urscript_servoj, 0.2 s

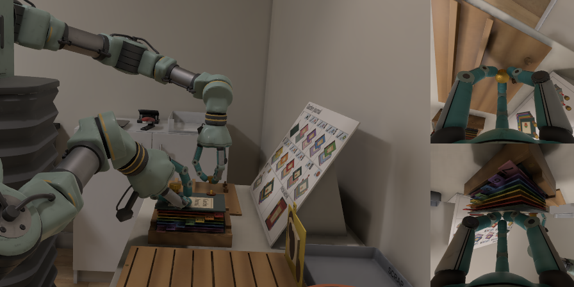R joints 32 31 -61 126 35 -74 -4, 468 -4 890, 62 53 -58, -35 85 40, 5, tips 0 -11 146, 9 5 147, -9 5 146. L joints 77 44 -95 73 -121 88 53, 565 341 842, 0 0 -100, 66 75 0, 20, tips 0 18 146, 16 -9 145, -15 -9 146. Torso joints 402. Base. Camera 414 -905 1168, 12 98 -18, 99 -11 6
servoj([0.5535, 0.5446, -1.0639, 2.2070, 0.6187, -1.2939, -0.0672]) # right
rq_move(246) # right
set_thumb([0.000, -0.011, 0.146]) # right
set_index([0.009, 0.005, 0.147]) # right
set_middle([-0.009, 0.005, 0.146]) # right
servoj([1.3441, 0.7670, -1.6563, 1.2717, -2.1074, 1.5352, 0.9288]) # left
rq_move(219) # left
set_thumb([0.000, 0.018, 0.146]) # left
set_index([0.016, -0.009, 0.145]) # left
set_middle([-0.015, -0.009, 0.146]) # left
set_torso([0.402])
set_base([0.000, 0.000, 0.0000])

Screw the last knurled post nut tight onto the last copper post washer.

servoj([0.5523, 0.5440, -1.0653, 2.2020, 0.6183, -1.2898, -0.0689]) # right
rq_move(240) # right
set_thumb([0.000, -0.016, 0.149]) # right
set_middle([-0.009, 0.006, 0.147]) # right
servoj([1.4319, 0.7873, -1.6528, 1.3681, -2.1228, 1.6430, 1.0565]) # left
rq_move(246) # left
set_thumb([0.000, 0.009, 0.142]) # left
set_index([0.006, -0.003, 0.140]) # left
set_middle([-0.004, -0.002, 0.140]) # left
set_base([0.000, 0.000, 0.0003])
